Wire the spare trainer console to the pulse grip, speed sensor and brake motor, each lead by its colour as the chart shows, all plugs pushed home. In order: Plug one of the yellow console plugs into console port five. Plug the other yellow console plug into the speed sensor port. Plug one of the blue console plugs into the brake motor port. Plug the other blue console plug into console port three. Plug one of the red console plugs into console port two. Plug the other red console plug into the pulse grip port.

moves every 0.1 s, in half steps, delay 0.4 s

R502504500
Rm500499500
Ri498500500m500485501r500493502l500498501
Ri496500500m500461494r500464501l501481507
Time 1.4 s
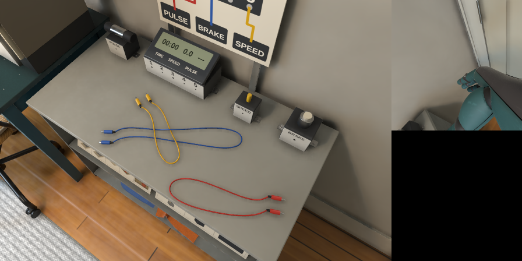C559 R602629275486553583597525500093t515490622i521603619m504605623r487605619l472601598e559607224

Ri495500500m501443477r501442485l504457503
Rm502450466r503441464l509440481
Rm502472471r504464462l509453467
Rm501490485r503485473
Rm501497494l502495489
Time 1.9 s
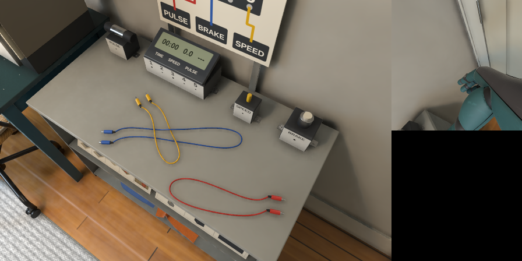C559 R602629276486553583597525500085t515490622i518603619m504576621r487581622l472589604e559607224

Rm500499498r500499495l501499498
Rl501499497 B499502500
Rr500500498l501499498 B497507500
Rl501500498 B495513500
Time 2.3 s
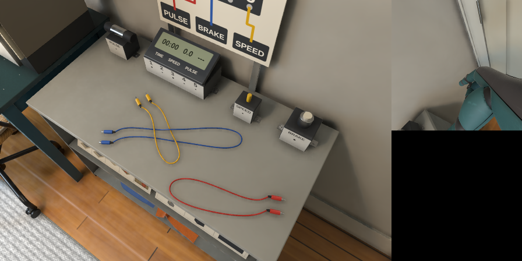C559 R602629275486553583597525500065t515490622i516603619m506537589r491532582l481533574e559607224

Rl501500499 B492520500
B489527500
B487533500
B485538500
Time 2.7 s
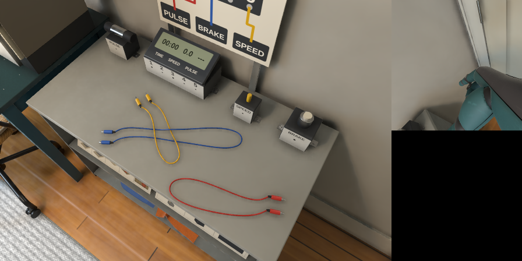C559 R600629276486553584597526500065t515490622i516603619m506536587r491532579l481532572e556607225

R500502502 B483543500
B481547500
B480550500
B479553499
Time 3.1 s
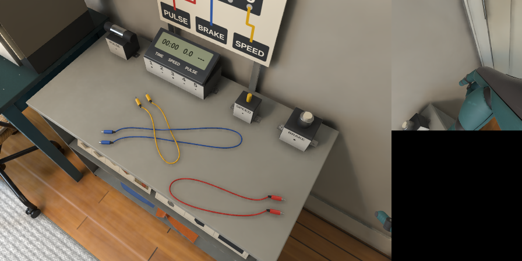C559 R588629283486553584597526500065t515490622i516603619m506536587r491532578l481532571e543607233

B478555499
B477555500
B477555500
B478555500
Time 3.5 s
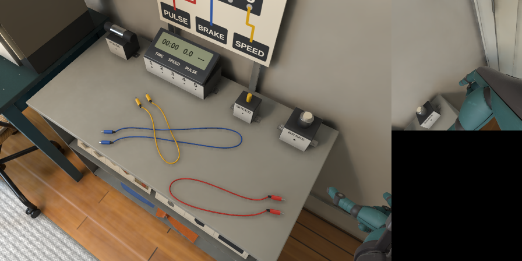C559 R568629295486553584597525500065t515490622i516603619m506536587r491532578l481532571e523607245

B479553500
B480550500
B481546500
B483542500
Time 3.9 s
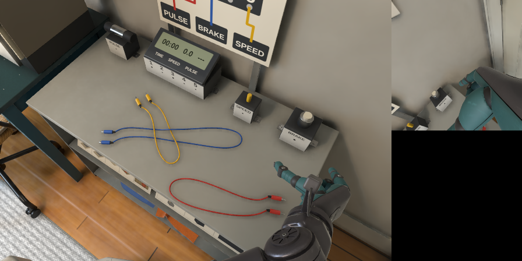C559 R545629308486553584597525500065t515490622i516603619m506536587r491532578l481532571e500607258

B485538500
B487532500
B489526500
B492519500
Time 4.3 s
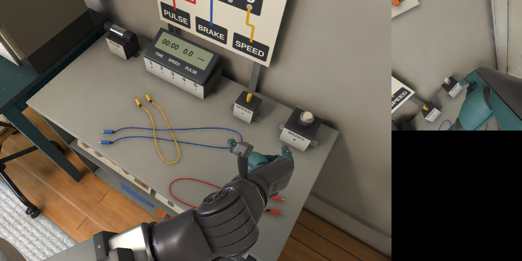C559 R526629320486553583597525500065t515490622i516603619m506536587r491532578l481532571e481607269

B495512500
B498505500
hold
hold
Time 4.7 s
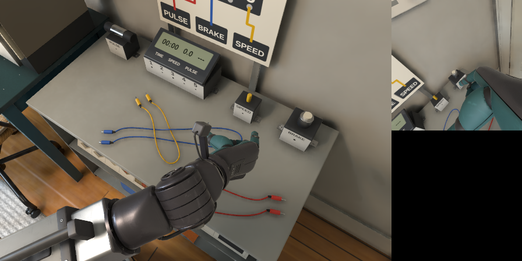C559 R513629327486553583597525500065t515490622i516603619m506536587r491532578l481532571e470607276

hold
R489512515500496502500t500501500i500499500
R473522532498492502500t500505500i499496501
R456530547496490502500t500508500i499493502
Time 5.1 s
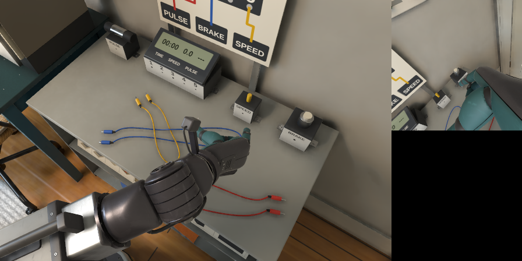C559 R512629328486553584597525500065t515490622i516603619m506536587r491532578l481532571e469607276

R443538559494486500500t500510500i500491503
R436544569490484495500t500510499i500491502
R432546575487482491500t500510494i500492497
R429548576485480489500t500511488i500491492
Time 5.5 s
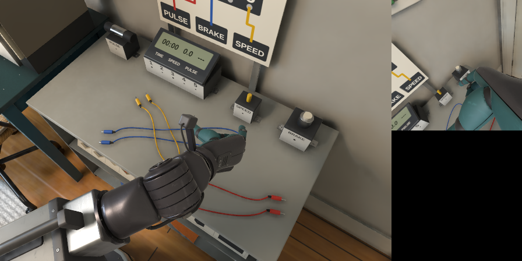C559 R507632333482554582596526504060t515493622i515601619m506536587r491532578l481532571e466610281

R429550576485480487500t500510487i500491487
R429552576485480485500t501510490i501491487
R429552576485480483500t501509493i501491491
R430554574483478483500t502510496i502490496
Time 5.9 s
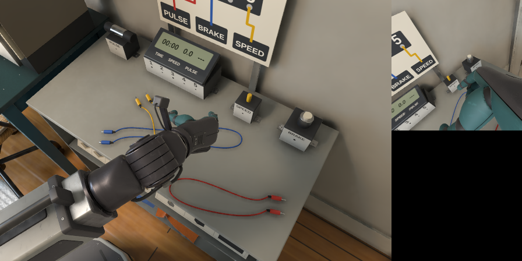C559 R492641348475561575597522514041t515507618i515589620m506536587r491532578l481532571e456615294

R430554572484478481500t501506498i501490499
R432558571484478481500t501504499i501495500
R436560569484476481500t500503500i500496500
R443562561486478481500t500503500i500498500
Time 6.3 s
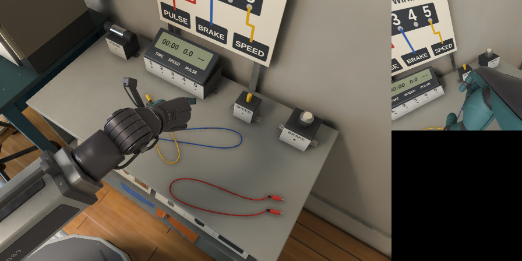C559 R476653365473573563596512526021t516520605i516576606m506536587r491532578l481532571e444622308

R450562552487482483500t499500500i500499500
R463558537489486489500t500502498i501495498m500500498r500499498l501500498
R478548524492490495500t500500499i500499500m500501500r500499500l501500500
R491536511494494500500t500502499i500498499m500501500l501500500
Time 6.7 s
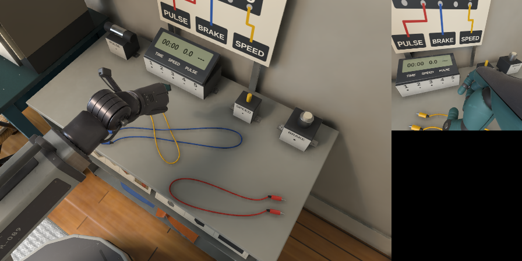C559 R461666380476584548591502542012t517526604i517569605m506536587r491532578l481532571e433630323

R498522504t500500501i499502501m500500501r500500501
R502512500
R502506500
Ri500501500
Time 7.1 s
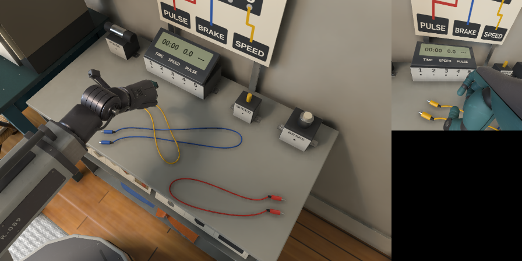C559 R453678387478589539586499551009t517527603i518566605m506537586r492531578l482532571e429637329

hold
hold
hold
R504504498
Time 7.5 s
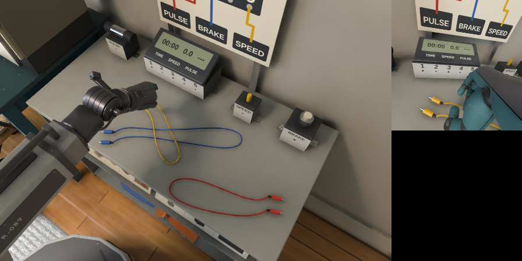C559 R453679387477589539586500551010t517528604i518568605m506536587r492531578l482532571e429638330

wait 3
R502500500
hold
R500500502
R500502504
R498506504500502498500
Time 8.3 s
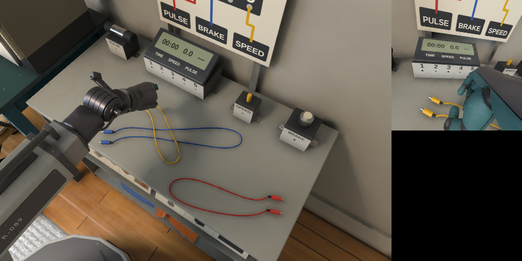C559 R453679387477589539586500551010t517528604i518568605m506536587r492531578l482532571e430638330

R496512506
R493516507502502500500
R493520511502502500500
R491524511500502500500
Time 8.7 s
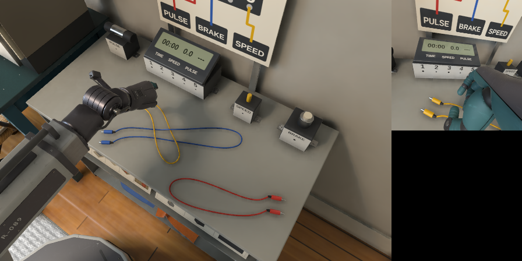C559 R453679388478589539586500551010t517528604i518568605m506536587r492531578l482532571e429638330

R491528511498502500500
R493530511
R493530511500502500500
R493532509
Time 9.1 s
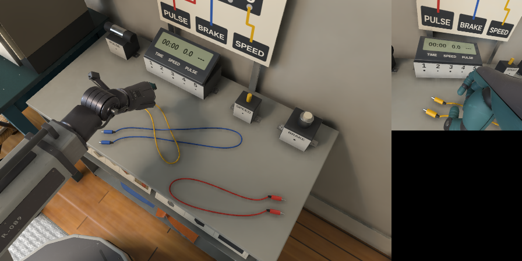C559 R451682390479589540587499549010t517528604i518568605m506536587r492531578l482532571e427641332

R493532509498502500500
R495528508
R498524506498500502500
R500516504
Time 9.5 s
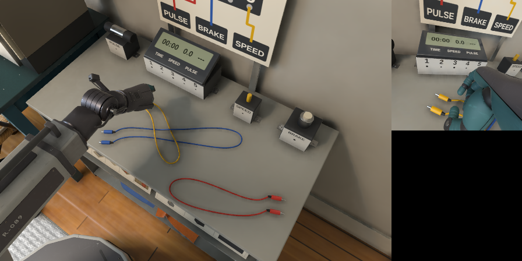C559 R449688393480590540588499548010t517528604i518568605m506536587r492531578l482532571e425646335

R500512502
hold
R502504500
hold
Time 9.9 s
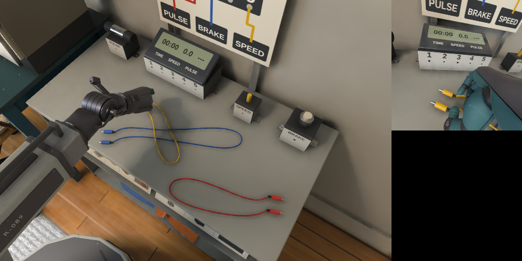C559 R448694394479590538588500547010t517528604i518568605m506536587r492531578l482532571e424649337

hold
R497514508
R495526518
R492530521
R492528521
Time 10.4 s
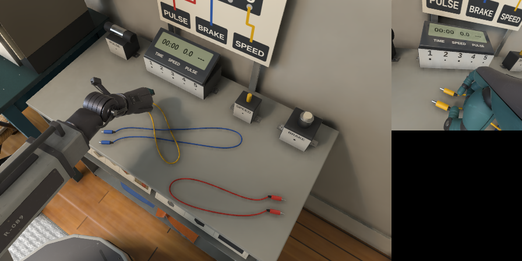C559 R448694394479590538588500547010t517528604i518568605m506536587r492531578l482532571e424650337

R495524516
R497518510
R500510506
hold
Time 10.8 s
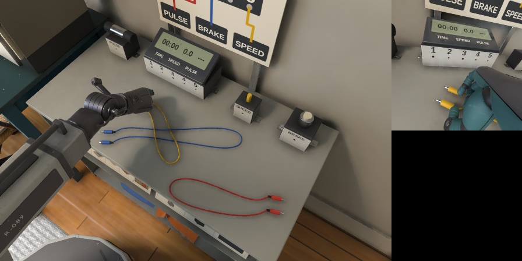C559 R446699398479590538588500547010t517528604i518568605m506536587r492531578l482532571e423654341

hold
hold
R502506498
R502510500
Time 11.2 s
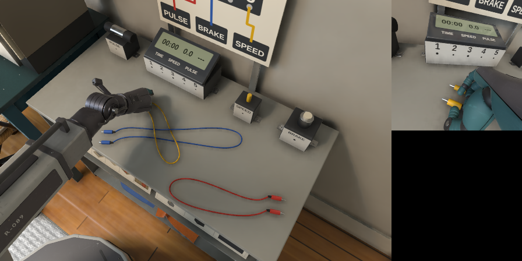C559 R445702400479590538588500547010t517528604i518568605m506536587r492531578l482532571e423656343

R500512500
R500512500
R502512498
R502514498
R502514498
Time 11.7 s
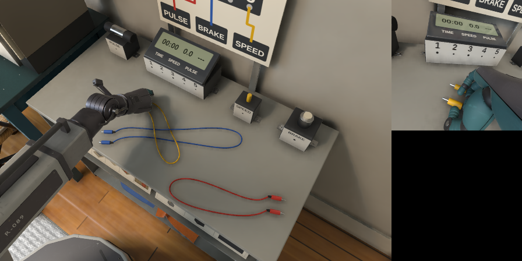C559 R445703400479590538588500547010t517528604i518568605m506536587r492531578l482532571e422657343

R502512500
R502502500
hold
R500502500
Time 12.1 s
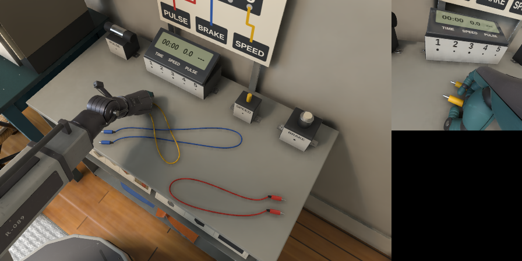C559 R445705400480590538588500547010t517528604i518568605m506536587r492531578l482532571e423659343

hold
hold
hold
Rt500503500i500497500
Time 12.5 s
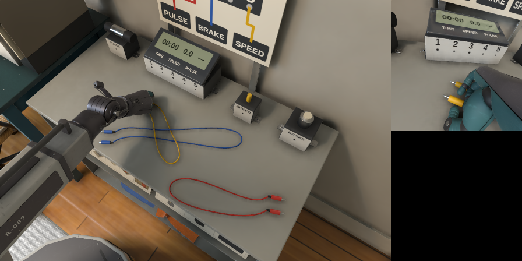C559 R445705400479590538588500547010t517527604i518568605m506536587r492531578l482532571e422659343

Rt500505500i500495500
hold
Ri501495499
Ri501495499
Rt500502500i501495499
Rt500503500i500495499
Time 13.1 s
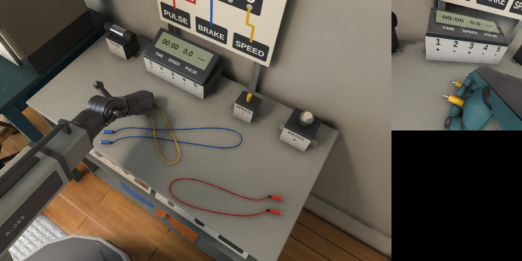C559 R445705400479590538588500547004t517531604i518564605m506536587r492531578l482532571e422659343

Rt500503500i500495499
Rt500500499i500499499
R502506500t501503498i501496497m500500498r500500498l501500499
R502508500t501507497i501493496m500498496r500499496l501499497
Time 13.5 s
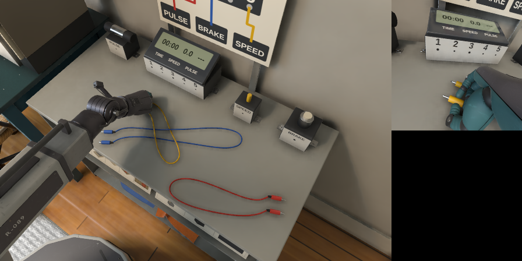C559 R445705400479590538588500547000t517534604i519558604m506536587r492531578l482532571e422659343

R502508500t501508497i502492496m500498496r500499496l502499496
R502510500m500498496r500499496l502499496
Rm500498496r500499496l502500496
Rm500499496r500499496l501499496
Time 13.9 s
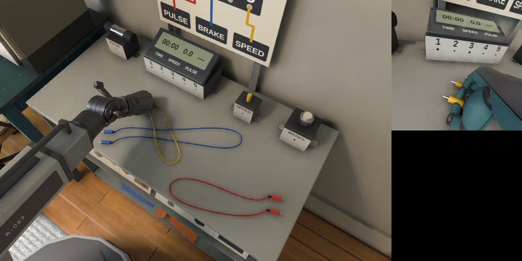C559 R445706400479590538588500547000t518535604i519557603m506536585r492531577l482532569e422659343

Rt500507496m500499496r500499496l501499496
R502508502m501499496r500499496l501499496
Rm501499496r500499496l501500497
Rm500499496r500499496
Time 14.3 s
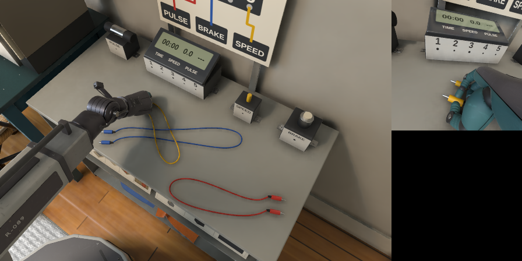C559 R445706400479590538588500547000t519536604i521557603m506533580r492530573l483530564e422659343

Ri500492495m500499496r500499496l500501499
hold
R502500500t500510494i501489493m500501498r500500497l500501499
R502496500t500511494m500501498l500501499
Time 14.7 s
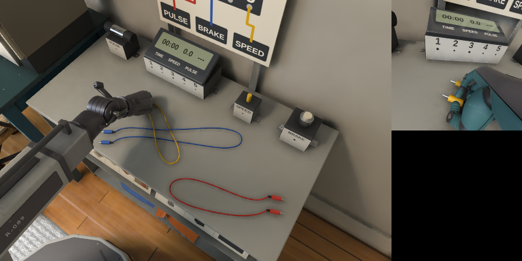C559 R445706400479590538588500547000t519536604i521557603m507532575r492528568l484530559e422659343

R504488500502500500500i502488493r500501498
R506480497504502498500t501511493r500501498
R512474495504504498500
R519468492502510500500
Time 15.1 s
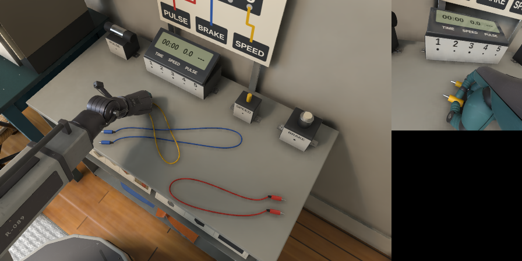C559 R445705400479590538588500547000t518536604i520556603m507532571r492528566l483531557e422658343

R527468490500516504500
R535474489498522506500
R543480488498528506500
R545484486498532506500
